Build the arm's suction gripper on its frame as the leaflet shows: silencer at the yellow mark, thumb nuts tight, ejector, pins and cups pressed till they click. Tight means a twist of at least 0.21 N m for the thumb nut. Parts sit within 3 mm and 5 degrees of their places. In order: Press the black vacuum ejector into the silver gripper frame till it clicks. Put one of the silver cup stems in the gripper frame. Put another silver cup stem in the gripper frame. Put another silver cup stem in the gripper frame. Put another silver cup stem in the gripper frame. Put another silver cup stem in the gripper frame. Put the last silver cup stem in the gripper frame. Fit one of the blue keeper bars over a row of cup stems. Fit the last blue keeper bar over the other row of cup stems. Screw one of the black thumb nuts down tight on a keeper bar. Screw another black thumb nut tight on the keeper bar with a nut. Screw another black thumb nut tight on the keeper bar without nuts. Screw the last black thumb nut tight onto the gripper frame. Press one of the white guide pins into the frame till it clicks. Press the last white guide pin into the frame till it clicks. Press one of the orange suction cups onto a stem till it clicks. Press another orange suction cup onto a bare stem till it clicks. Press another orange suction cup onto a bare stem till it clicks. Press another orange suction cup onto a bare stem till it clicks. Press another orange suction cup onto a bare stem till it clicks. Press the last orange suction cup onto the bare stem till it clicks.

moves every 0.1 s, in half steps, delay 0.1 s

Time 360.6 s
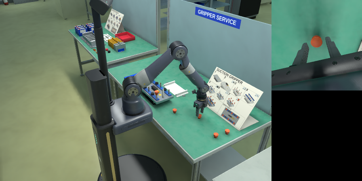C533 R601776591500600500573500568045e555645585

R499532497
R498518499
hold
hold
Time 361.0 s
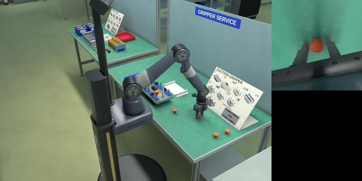C533 R601782591500600500573500568045e558650585

R498498499500500500460
R498498499500500500460
R498498499500500500460
R498498499500500500463
hold
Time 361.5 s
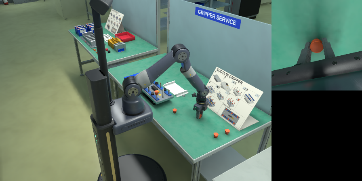C533 R601782591500600500573500568029e558650585

hold
hold
hold
hold
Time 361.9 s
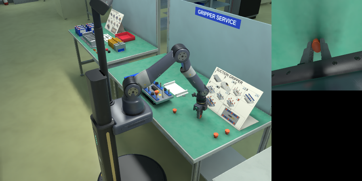C533 R601782591500600500573500568019e558650585

R491474508
R483446518
R469434536
R453436550
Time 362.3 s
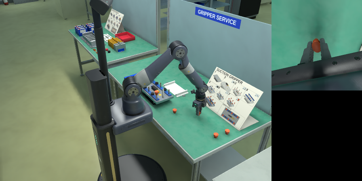C533 R599774594500600500573500568019e555645586

R446440560
R442446565
R441452567
R439454566
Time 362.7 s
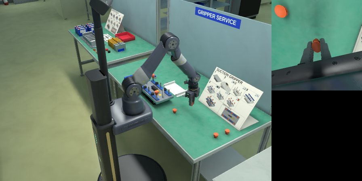C533 R587762608500600500573500568019e543634593

R439456566
R439456568
R439460568
R438462570
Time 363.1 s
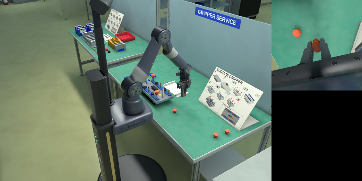C533 R574752623501600500573500568019e530626599

R438464570
R435468571
R435476571
R441488567
